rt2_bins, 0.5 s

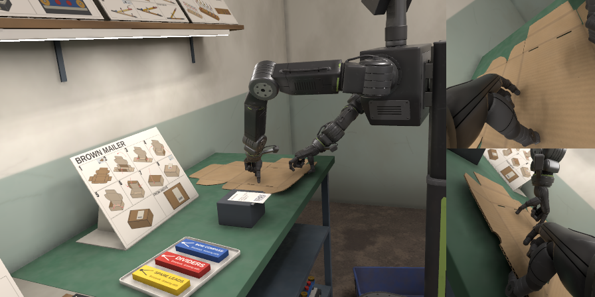R 406 -36 15, 20 13 -97, 82 52 24, 32, tips 13 9 91, 13 70 92, 5 37 62, -8 34 55, -18 33 50. L 550 59 13, 0 1 -100, -60 80 0, 48, tips 11 2 104, 13 -81 104, 5 -36 62, -8 -34 56, -18 -33 50. Base. Camera -210 1387 517, 55 -80 -24, -83 -54 -9

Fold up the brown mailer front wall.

0 173 129 154 127 126 127 155 128 128 128 128 128 128 128 128 128 128 128 128 128 128 128 128 128 128 128 128 128 152 127 127 127 127 128 129 128 128 128 128 128 128 128 128 128 128 128 128
